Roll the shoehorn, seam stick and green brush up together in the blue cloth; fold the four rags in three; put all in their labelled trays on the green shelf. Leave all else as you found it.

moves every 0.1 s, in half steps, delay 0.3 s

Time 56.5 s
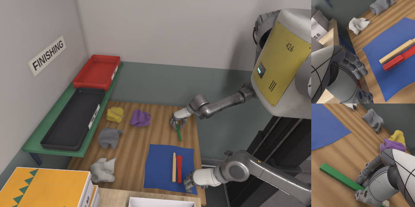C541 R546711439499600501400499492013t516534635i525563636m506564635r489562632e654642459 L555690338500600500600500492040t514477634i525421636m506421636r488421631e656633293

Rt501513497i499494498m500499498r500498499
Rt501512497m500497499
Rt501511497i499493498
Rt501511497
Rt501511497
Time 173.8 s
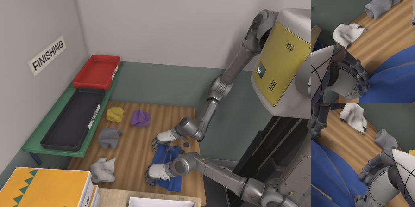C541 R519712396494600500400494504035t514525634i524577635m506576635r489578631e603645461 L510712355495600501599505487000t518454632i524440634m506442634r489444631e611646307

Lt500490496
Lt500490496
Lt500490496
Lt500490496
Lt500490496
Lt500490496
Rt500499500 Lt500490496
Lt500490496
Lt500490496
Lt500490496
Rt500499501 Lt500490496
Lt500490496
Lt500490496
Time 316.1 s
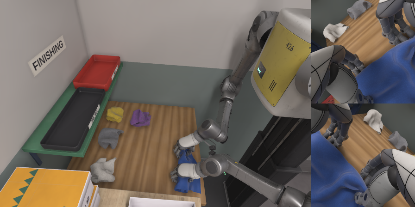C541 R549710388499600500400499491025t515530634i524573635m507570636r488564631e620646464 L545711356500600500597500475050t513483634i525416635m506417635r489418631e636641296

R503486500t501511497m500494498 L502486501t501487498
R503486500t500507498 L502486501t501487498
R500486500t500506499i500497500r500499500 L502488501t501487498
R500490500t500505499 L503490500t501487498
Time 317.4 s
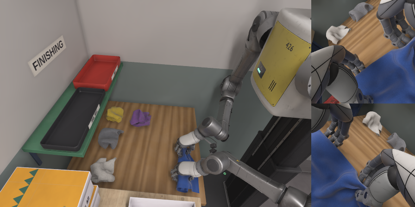C541 R549706388499600500400499491015t516535634i524567635m507564634r488562631e620646465 L545707356500600500597500475051t513483634i525416636m506417635r489419631e636640295

R492484501501500518500t500504499i500498499m500499500e499500507 L492482501501502518500t501487498
R490484503501500518500r500499500 L492482501502500517500t501487498
R490484503501500518500t500504499i500498500 L493482502504500518500t501487498
R492484501502500520500 L492482501502500520500t501487498
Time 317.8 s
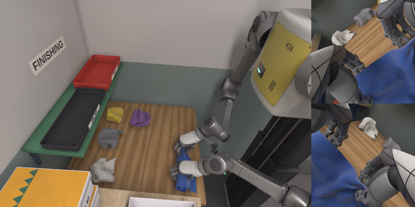C541 R547704388491600500401491491015t516535634i524567635m507564634r488562631e621646466 L543704356490600501596510475051t513483634i525416636m506417635r489419631e640640297

R492484501504500518500t500503499 L493484502501502518500t501487499
R492484501502500517500t500504499m500499500 L492482501501502518500t501487499e522496517
R490484503501500518500t500504499 L492482501501500518500t501487498e524496521
R490484503501500518500t500504499 L492482501502500520500t501487498
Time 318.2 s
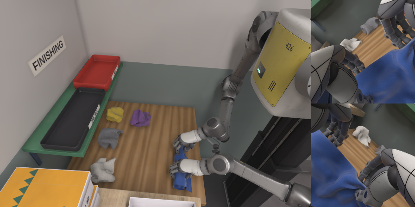C541 R544700388477597502403478491014t516535634i525567635m507563634r488561631e622646467 L540700356478597502595522476051t513483634i525416636m506417635r489419631e645640300

R492484501501500518500t500504499i500498499r500499500 L492482501502500520500t501487498
R492484501501500518500t500504499 L492484501501500518500t501487498e526498538
R492484501501500518500t500504499 L490482500501500518500t501487498e523498541
R489484501502500517500t500504499 L488478499502502520500t501487498e526496554
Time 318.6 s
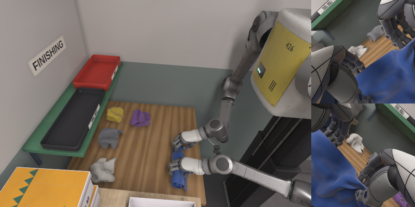C541 R542697388466594503406467490014t516535634i525567635m507563634r488561631e622645467 L538697356467594502591533476050t513483634i525416636m506417635r489419631e650639305

R492486501502500514500t500504499 L494488501502502517500t501487498e525496555
R497492500501498508500t500504499 Lt501487498e516496535
Rt500504499 Lt501487498
R500498500t500504499 Lt501487499
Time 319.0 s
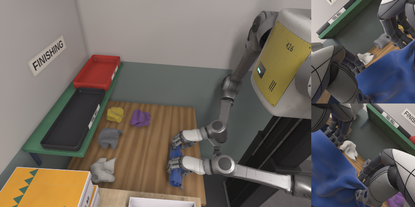C541 R539694389453588504412454490014t516535634i525567635m507563634r488560631e621645467 L534692356453588504585547476050t513483634i525416636m507417635r489419631e656639315

Rt500504499 Lt501487499
Rt500504499 Lt501487498
Rt500504499 Lt501487498
Rt500504499 Lt501487498
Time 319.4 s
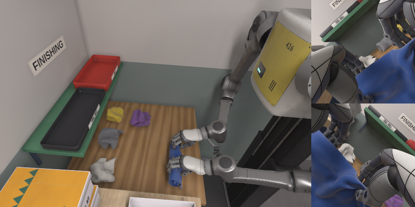C541 R538693389450587504414451489014t516535634i525567635m507563634r488560631e620645468 L534692357450586504583550477051t513483634i525416636m506417635r489419631e657638319

Rt500504499 Lt501487498
Rt500504499 Lt501487498
Rt500504499 Lt501487498
Rt500504499 Lt501487498
R503502500t500504499 L503502500t501487498
R507510501t500504499 L507508501t501487498
R511516499t500504499 L513516500t501487498
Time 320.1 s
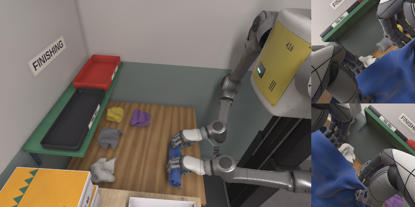C541 R538693389450587504414451489014t516535634i525567635m507563634r488560631e620645468 L534692357450586504583550477050t513483634i525416636m506417635r489419631e657638319

R514516498t500504499 L514518498t501487499
R515516497t500505499i500497500 L514518498t501487499
R515516497t500506499m500499500 L516516500t501487498
R517514498t500507498i500496499 L518516499t501487498
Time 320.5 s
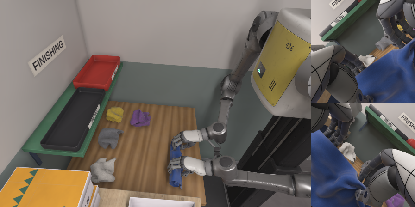C541 R539695389450587504414451489014t516535634i525567635m507563634r488560631e621645468 L535695357450586504583550477050t513483634i525416636m506417635r489419631e656638316

R518514499t501509498i499495499m500498500 L520514498t501487498
R521512499t501508498r500499500 L521512499t501487498
R521512499t501509498 L521512499t501487498
R521512499t501510497i499493498m499497499r500499500 L521512499498502499500t501487498
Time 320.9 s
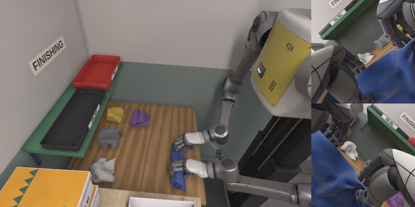C541 R542698388450587504414451489013t516535634i525566635m507563635r488560631e622645467 L538698356449586504583550477050t513483634i525416636m506417635r489419631e654638307

R518512499500500497500t501512497m499496499 L520510498498502496500t501487498
R518510499t501512497r500499500 L520510500499502494500t501487498
R518508499499500494500t501512497e504500501 L520510500t501487498
R518508499t501512497i500492498 L521510499499502494500t501487499
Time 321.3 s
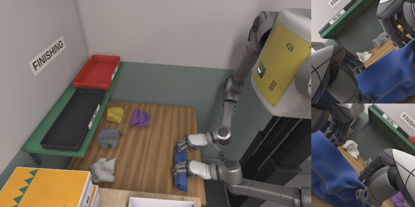C541 R547701388450587504414451489012t516536634i524566636m506562635r488559631e625645467 L543701356450586504584549476051t513483634i525416636m506417635r489419631e654637302

R518508499499500494500t501513497m500496499r500499500 L520508498t501487499
R518506499t501513496 L516506500500500497500t501487499
Rt501514496i499492498m500496499r500499500 Lt501487498
R503500500t501514496m500495498r500499500 L504500501t501487498
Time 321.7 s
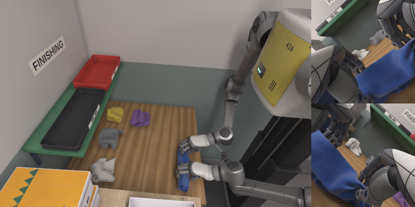C541 R550703388453588503412453490012t516535635i525566636m506562635r489558631e626645467 L546703356453588504585547476051t513483634i525415636m506417635r489419631e656636303

Rt501514496 L502498501498502499500t501487498
Rt501514496i499491497r500499500 Lt501487498
Rt502514496 Lt501487498
Rt502515496 Lt501487498
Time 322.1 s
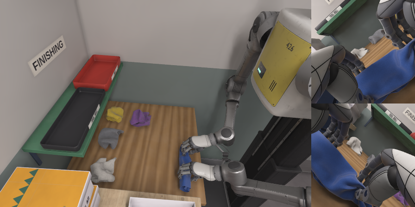C541 R552704388454589503411455490012t516535635i525566636m506561636r489557631e628645466 L548704355454589504586546476051t513483634i525416636m506417635r489419631e657635303

Rt502515496 Lt501487498
Rt502515495 Lt501487498
Rt502515495 Lt501487498
R500500500t502515495 Lt501487498
Rt502515496 Lt501487498
Rt502515496 Lt501487498
R501498498t502515496 Lt501487499
Rt502515496 Lt501487499
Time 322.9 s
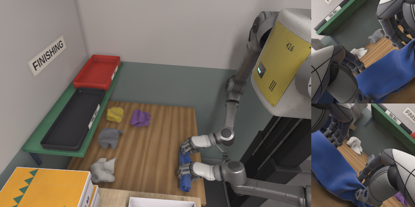C541 R552704387454589503411455490012t516535635i525565636m506561635r489556631e628645466 L548704356454589503586545476051t513483634i525416636m506417635r489419631e658635304

Rt502515496 Lt501487498
Rt502515496 Lt501487498
R506500499501500496500t502515495 L507502501500500497500t501487498
R511500499499500492500t502516495 L513504500499500492500t501487498
R516500500499498489500t502515496 L516504500499500489500t501487498
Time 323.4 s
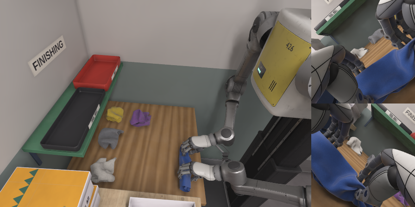C541 R552704387454589503411455490012t516534635i525565636m506560635r489556631e628645466 L548704355454589503586545476051t513483634i525416636m506417635r489419631e658635304

R517502501499498489500t502515496 L517502501499502489500t501487498e534492560
R516502500500500490500t502515496 L514500498499502492500t501487498e523494541
R514504498500500490500t502515496 L514502498499500492500t501487498e514496521
R511504499498500486500t502515496 L508504499499500489500t501487499e495500481
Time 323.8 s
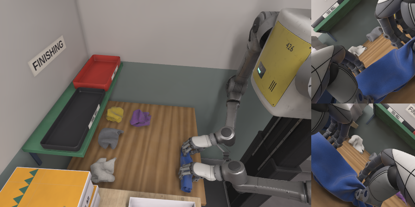C541 R554705387459591503409459490012t516535635i525565636m506560635r489556631e629645466 L550705355459591503588540476051t513483634i525416636m506417635r489419631e662635311

R511504499499500482500t502515495 L511506499498500483500t501487499
R511504499499500482500t502515495 L514506498498500480500t501487498
R511504499499500482500t502515495 L514508498496500479500t501487498
R510504500499500482500t502515496 L510506500496502479500t501487498
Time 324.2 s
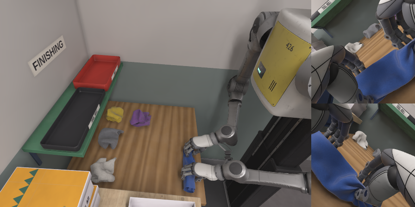C541 R557706387467594502406467490012t516535635i525565636m506560635r489556631e631645466 L553706355466594503591534476051t513483634i525416636m506417635r489419631e665634314

R507504501499500482500t502515496 L507506501498502480500t501487498
R502504501499498482500t502515496 L504504501498500483500t501487498
R499504502500498484500t502515496 L502504501498500486500t501487498
R499504502498500486500t502515496 L499504502498502486500t501487498
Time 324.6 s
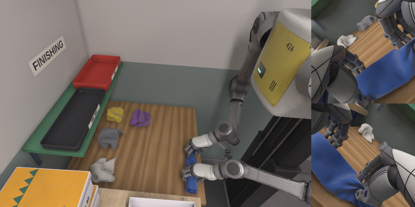C541 R560707387480598502402480491012t516535635i525565636m506561635r489556631e633645466 L556708355480598502595520475051t513483634i525416636m506417635r489419631e657635301

R499504502499500489500t502515496 L499504502498502486500t501487498
R497502500499500489500t502515495e484502500 L497504500498500486500t501487499
R497502500500500487500t502515495 L497504500499500489500t501487499
Rt502515495 L499502502499502492500t501487499
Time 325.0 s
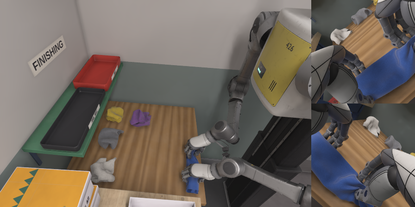C541 R561708387492600501401492491012t516535635i525565636m506561635r489556631e632645465 L557709355491600501596509475051t513483634i525416636m506417635r489419631e651636297

Rt502515496 Lt501487498
Rt502515496 Lt501487498r500501500
Rt502515496 Lt501488498i500508499m500504499r500501500
Rt501514496 Lt501489499
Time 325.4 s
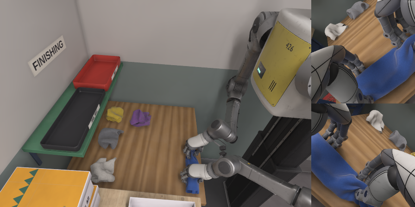C541 R560709387499600500400499491012t516535634i525565636m506561636r489556631e629646465 L556710355499600500597501475050t513483634i525416636m506417635r489419631e646637294

Rt501514496 Lt501488499r500501500
Rt502514496 Lt501488499
Rt502514496 Lt501488498i499509499r500501500
Rt502515496 Lt501487498
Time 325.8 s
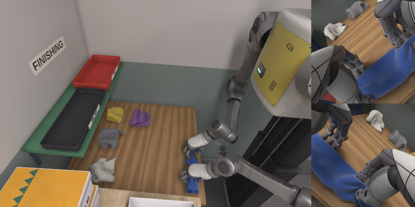C541 R560709387499600500400499491012t516535635i525565636m506561636r489556631e629646465 L557710355500600500597500475048t513481634i525416635m506418635r489420631e646637294

Rt502515496 Lt501487498
Rt502515496 Lt501487498r500501500
Rt502515496 Lt501487498
Rt502515495 Lt501487499
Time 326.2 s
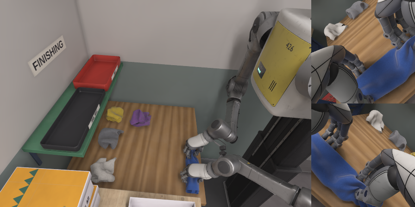C541 R560708387499600500400499491012t516535635i525565636m506561636r489556631e629646465 L556709355500600500597500475049t513483634i525416636m506418635r489420631e646637294

Rt502515495 Lt501487499
Rt501514496 Lt501487499m500504500
Rt500506498i499498499m500502500r500507501 Lt500493499i500504500m500499500r500496500
Rt499494499i499509500m500513500r500513500 Lt499503500i500495500m500492500r500490501
